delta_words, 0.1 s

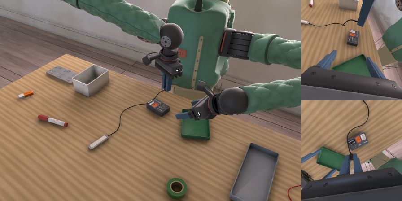R 68 556 759, 0 100 1, -54 -1 84, 11. L 142 604 678, -56 64 52, 68 0 73, 90. Camera 1541, 0 64 77, 100 -1 0

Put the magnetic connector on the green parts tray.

R right 38 down 9 near 20 cw 8 close 11 L right 38 up 16 near 36 tipaway 0 open 2
